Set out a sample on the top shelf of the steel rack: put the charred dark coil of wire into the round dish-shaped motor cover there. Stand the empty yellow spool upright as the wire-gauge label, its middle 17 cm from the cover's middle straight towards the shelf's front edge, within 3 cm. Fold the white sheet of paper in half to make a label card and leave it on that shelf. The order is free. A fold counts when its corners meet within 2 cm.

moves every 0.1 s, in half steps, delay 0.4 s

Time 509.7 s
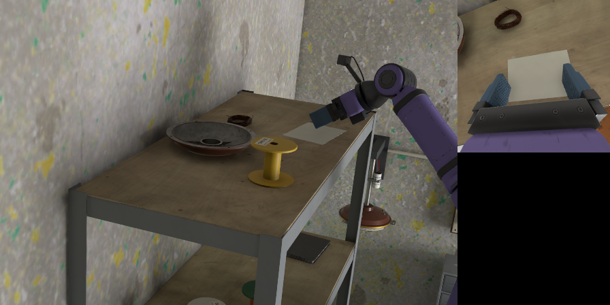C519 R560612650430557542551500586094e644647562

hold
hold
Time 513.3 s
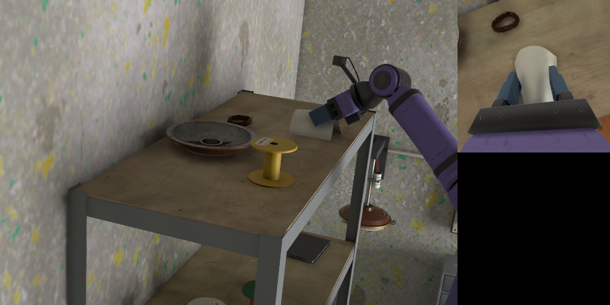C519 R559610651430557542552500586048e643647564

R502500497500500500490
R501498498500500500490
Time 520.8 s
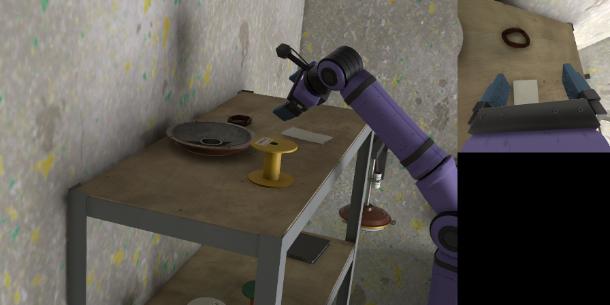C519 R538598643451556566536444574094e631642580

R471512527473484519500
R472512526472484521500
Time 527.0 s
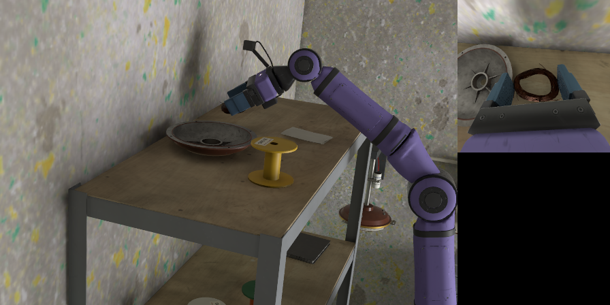C519 R504604640416554503503500600077e625642617

R481504411500480500500
R486510439500486500500
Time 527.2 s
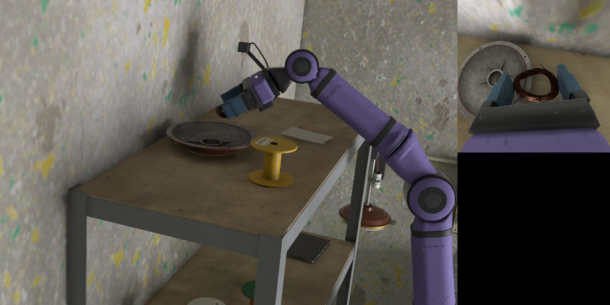C519 R500604629416554495494500600077e623642617

R494514462
R497518476
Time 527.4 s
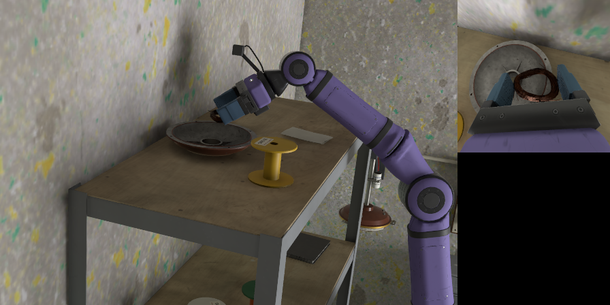C519 R498604618417554488486500599077e621642617

R500518479
R500512488
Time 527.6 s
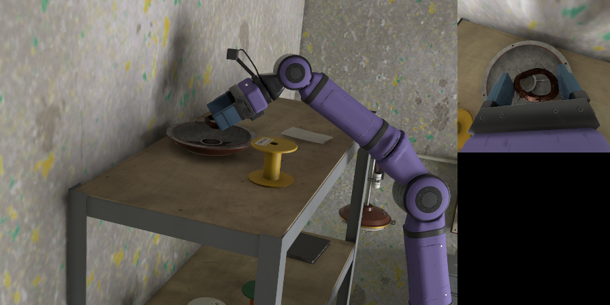C519 R496606611418554483480500598077e619643617

hold
hold
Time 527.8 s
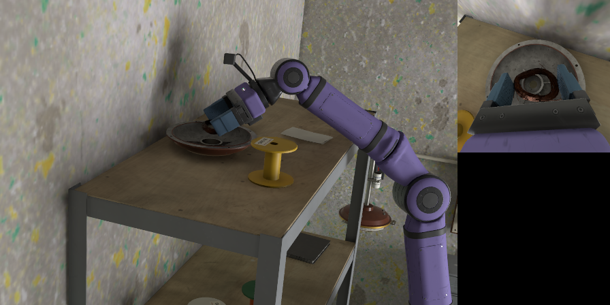C519 R495608609418554483480500598077e620642616

hold
hold
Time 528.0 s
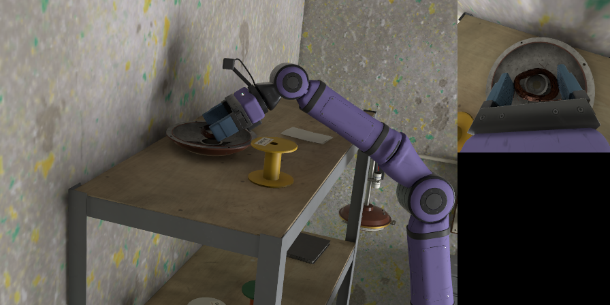C519 R495610607418554483480500598077e621642615

R504498497500500500514
hold
hold
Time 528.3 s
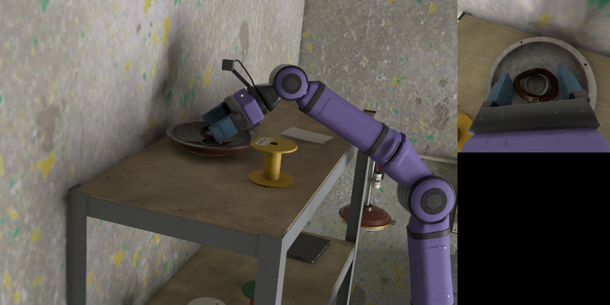C519 R494610607418554483480500598077e621642615

hold
R505494498
R512484500
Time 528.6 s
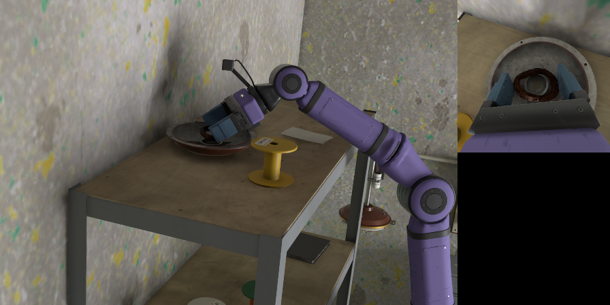C519 R494610607418554483480500598091e621642615

R520470502499498502500
R537462504
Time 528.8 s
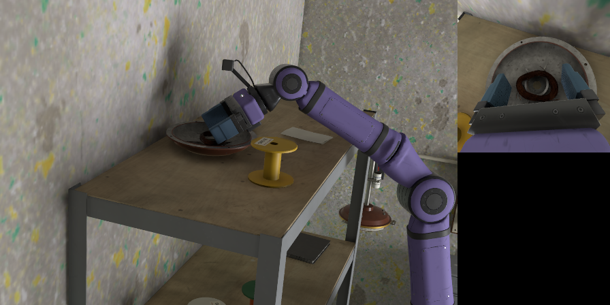C519 R495610607418554483480500598091e621642615

R554460505500496504500
R570466498499494506500
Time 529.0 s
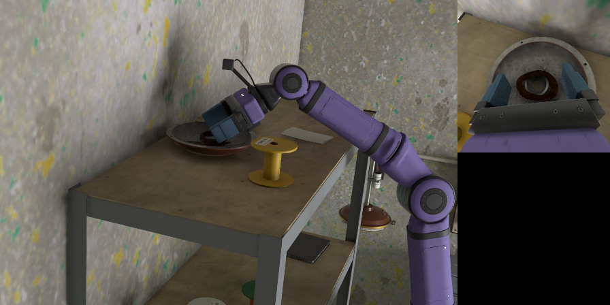C519 R495608607418554483480500598091e621642615

R573476492498492508500
R575478476498490508500e552496398
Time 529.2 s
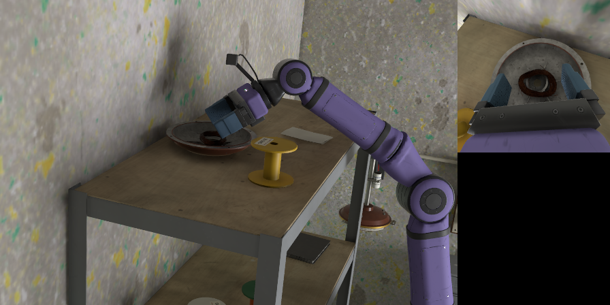C519 R498604608418554482479500598091e622642615

R575474452497490510500
R575476434495490509500
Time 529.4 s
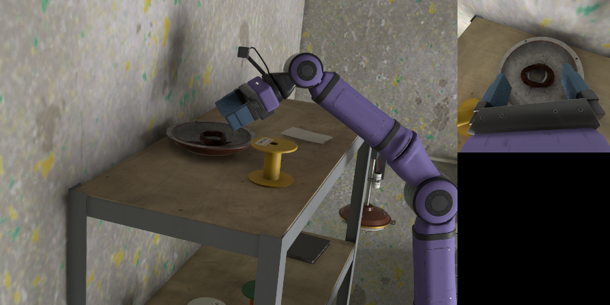C519 R506601609417551480477500597091e628641608

R572488428495490509500
R570506427497488510500
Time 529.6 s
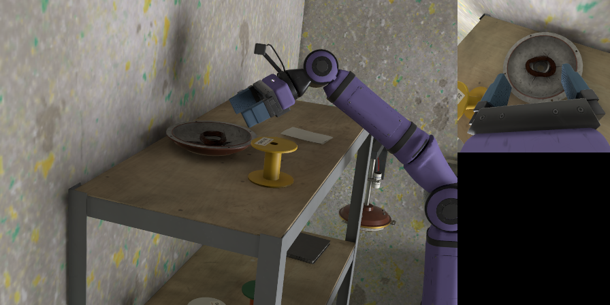C519 R514599607416549477473500596091e634640597

R567524429497488510500
R564538435497488510500
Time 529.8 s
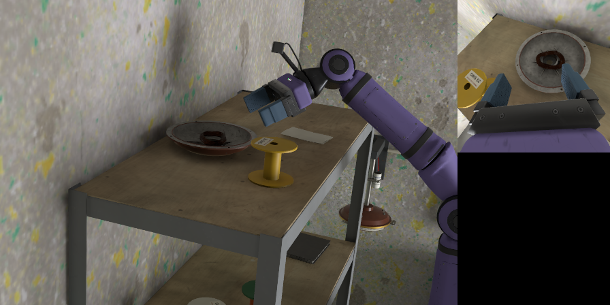C519 R521596600415545473470501595091e639641587

R560548437498490508500
R553548445498492508500
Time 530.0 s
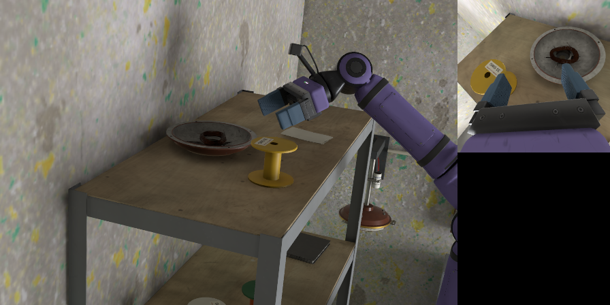C519 R529596592415541468466501594091e646643577

R543540455499492506500
R528526474499494502500
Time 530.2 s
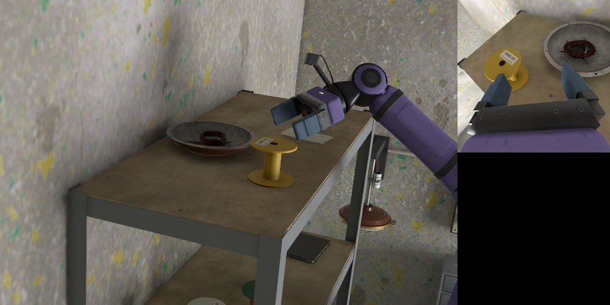C519 R536601585414537464461501592091e654646569

R512510491
R504502497500500500500
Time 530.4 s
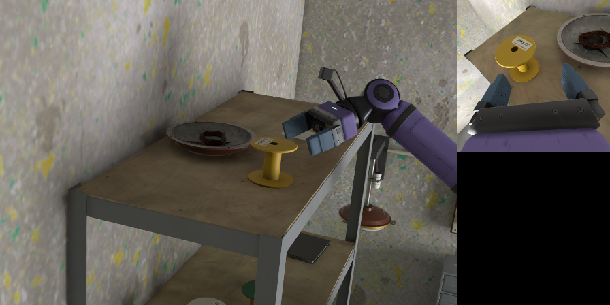C519 R542606578414534461459500591091e662649562

hold
hold
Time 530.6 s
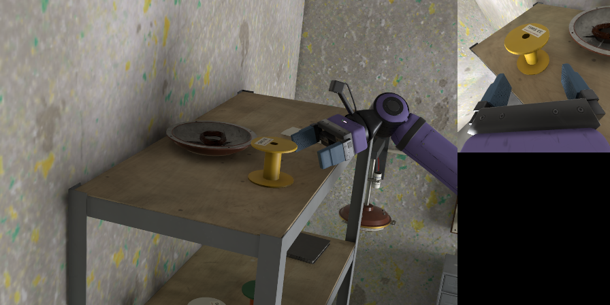C519 R545609575415532459456500590091e667651560

R487502490
R472508484
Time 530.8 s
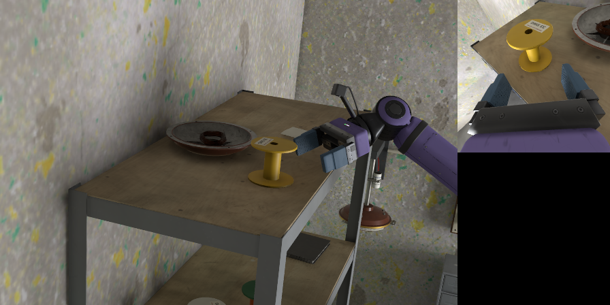C519 R545610575415532459456500590091e667651560

R461510480
R455510477
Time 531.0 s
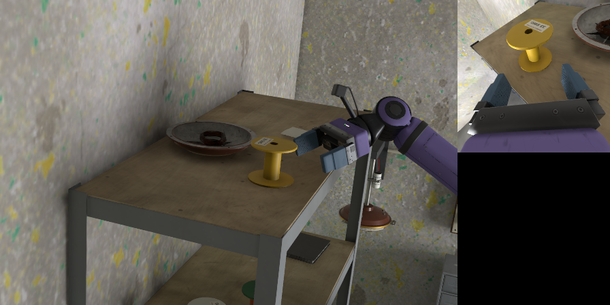C519 R545610575415532459456500590091e667651560

R455508477
R460504478
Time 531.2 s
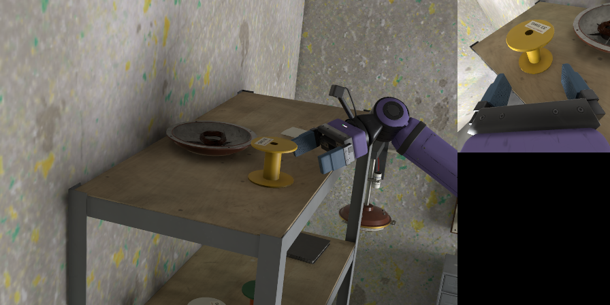C519 R542611573415533459456500590091e666651560

R459502479
R463500480
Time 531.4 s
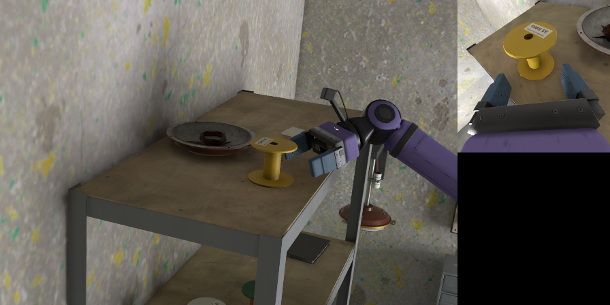C519 R537612571415533459456500590091e663650561

R479500488
R496498495
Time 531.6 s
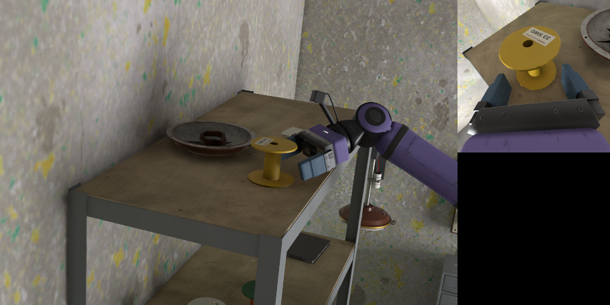C519 R532613568415533459456500590091e660649562

hold
hold
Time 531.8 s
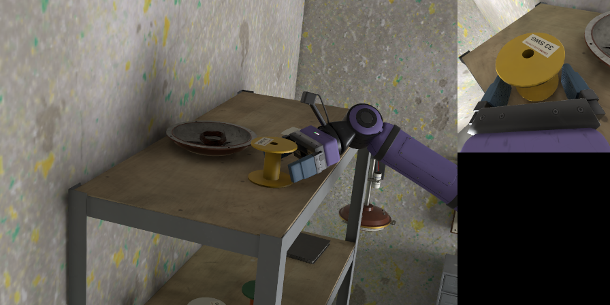C519 R527613566415533459456500590091e658648564

hold
hold
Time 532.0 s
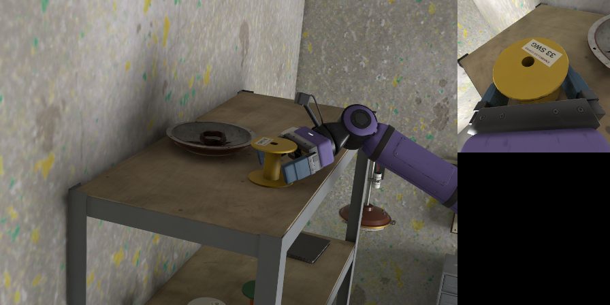C519 R526613566415533459456500590091e657648564

hold
R502500501
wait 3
R503498499500500500460
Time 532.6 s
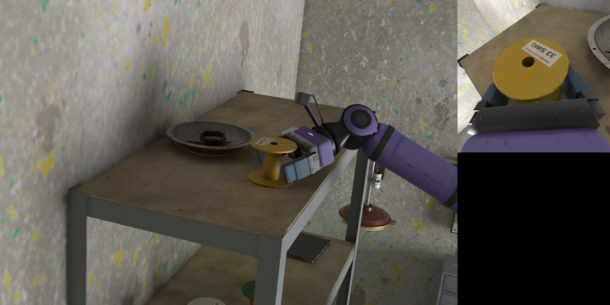C519 R526613566415532459456500590091e657648564

R503498499500500500460
R504498500500500500460
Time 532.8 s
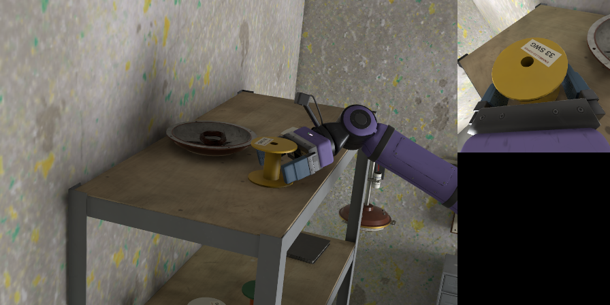C519 R526613566415532459456500590091e657648564

R504498500500500500460
R503498499500500500460
R503498499500500500469
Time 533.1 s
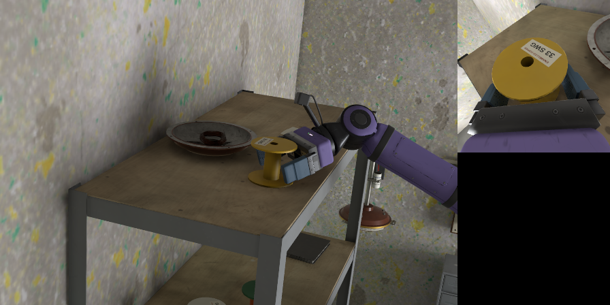C519 R526613566415533459456500590087e657648564

R503498499
hold
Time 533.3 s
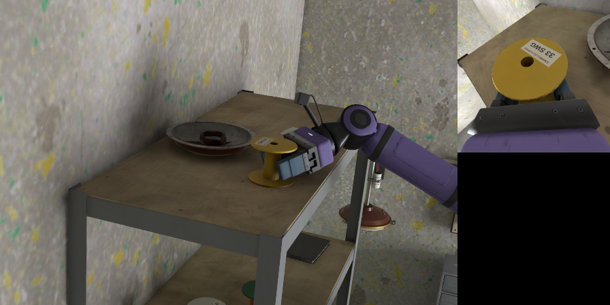C519 R526613566415533459456500590037e657648564

R504490505500502500500
R508476518500506500500
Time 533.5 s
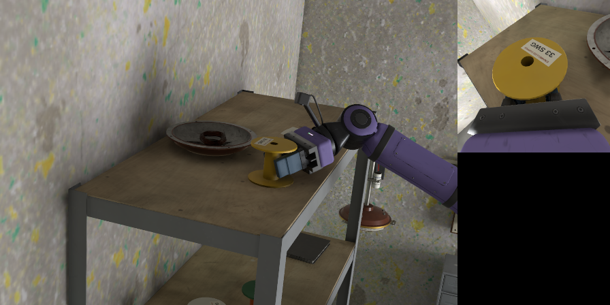C519 R526613566415533459456500590031e657648564

R516472541500510500500
R527482567500514500500
R532494582500518500500
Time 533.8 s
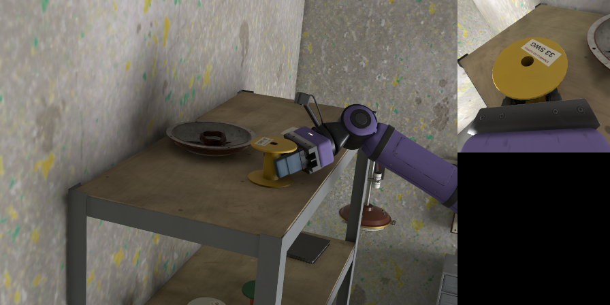C519 R526612566415533459457500590030e657648564

R534498587499520502500
R529504571500516500500e506506485
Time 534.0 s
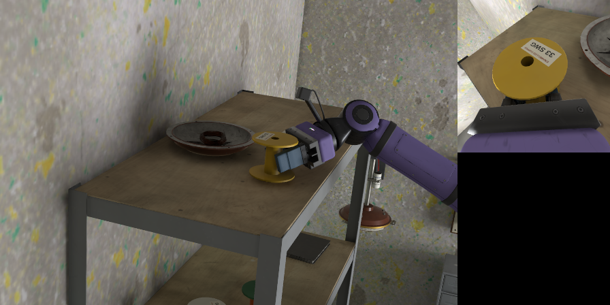C519 R527610569414533461459500591030e656648564

R518510542500510500500e502506485
R508514518502506501500
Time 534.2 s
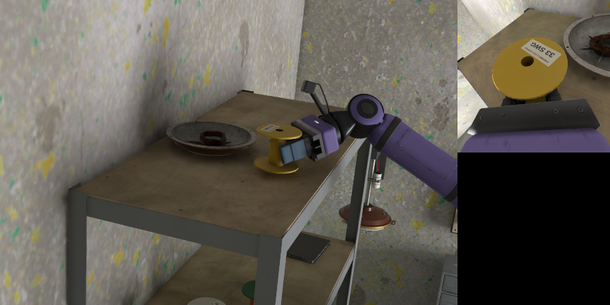C519 R530609578412533466465500594030e657648564

R507516513502504501500
R506514510500504500500
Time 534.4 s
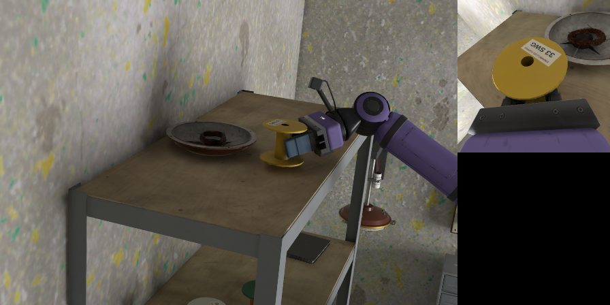C519 R534609589409532474472501596030e659649562

hold
hold
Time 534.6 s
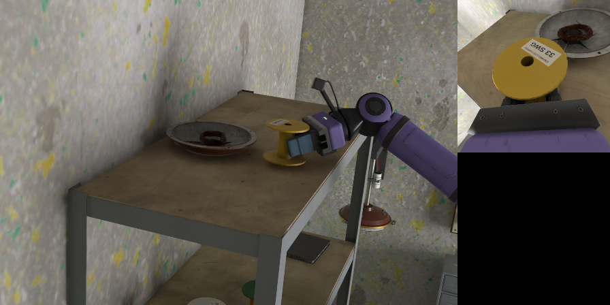C519 R535611591408532476475500597030e659649561

hold
R503498499500500500540
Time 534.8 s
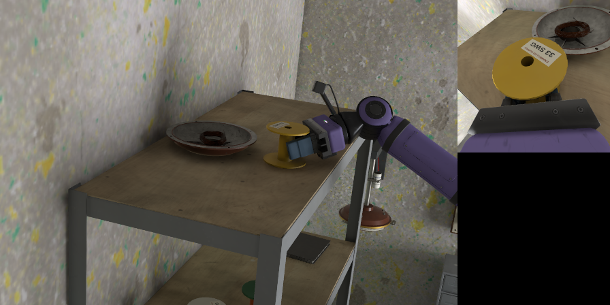C519 R535612592408532477476500597030e660650560

R503498499500500500540
R503498499500500500540
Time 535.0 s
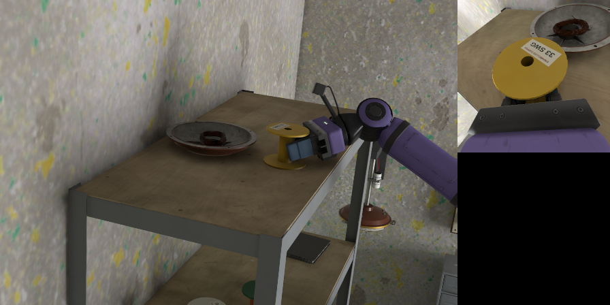C519 R535613592408532478476500597030e660650560

R503498499500500500531
hold
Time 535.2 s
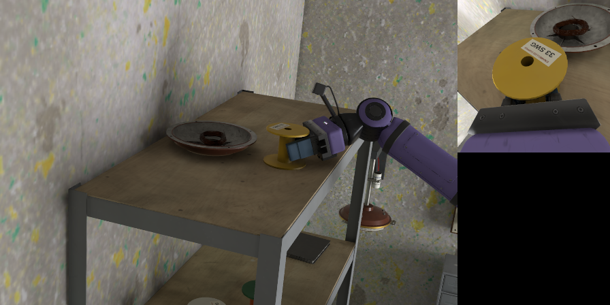C519 R535613592408532478476500597031e660650560

hold
R515498502
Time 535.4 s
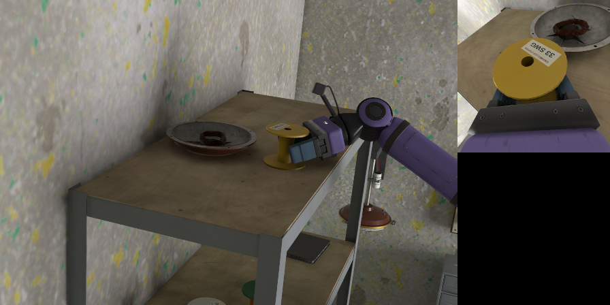C519 R535613592408532478476500597074e660650560

R536498506
R559498512
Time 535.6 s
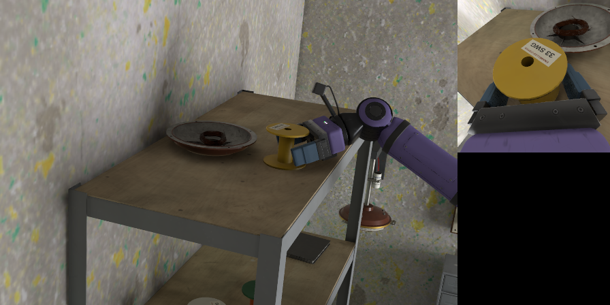C519 R535613592408533478476500597093e660650560

R577498518
R588486519502500492500
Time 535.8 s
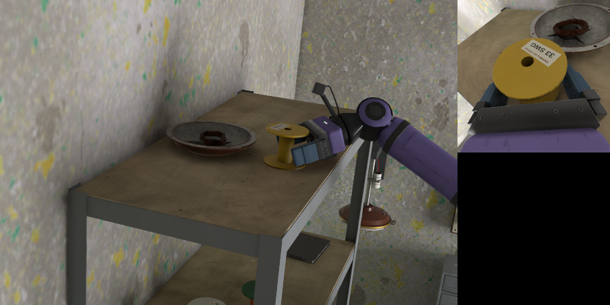C519 R536613593408532478476500597093e660650560

R586464518504500480500
R577454518506500476500
